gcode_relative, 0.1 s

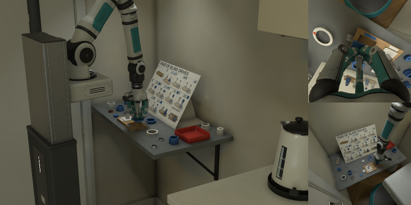R 381 40 66, 0 -1 -100, 57 82 0, 16, tips 0 -16 146, 14 -5 146, 9 12 146, -10 14 146, -16 -5 146. Base. Camera -678 -1673 792, 53 79 -31, 83 -56 -1

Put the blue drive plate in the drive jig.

G91 G1 X-1.8 Y2.6 Z-1.6 A0.0 B0.0 C0.0 S0.7
